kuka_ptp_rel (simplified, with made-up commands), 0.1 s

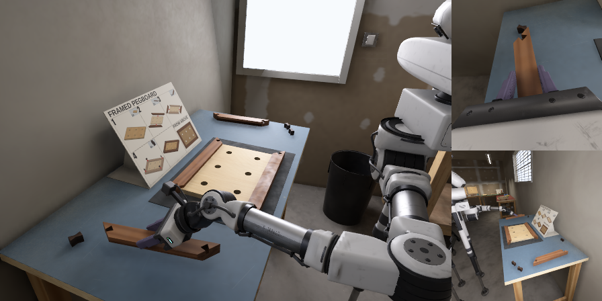R joints -78 91 96 109 124 38 -43, 853 175 878, 80 -8 -59, -9 -100 0, 44. Torso joints 561. Base. Camera 617 671 1407, 9 -88 -48, -99 -12 3

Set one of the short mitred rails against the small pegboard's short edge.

PTP_REL {A1 0.76, A2 1.47, A3 -1.03, A4 2.56, A5 0.83, A6 2.20, A7 -3.58}
GRIP(34.3)
SET_torso({t1 -3.7})
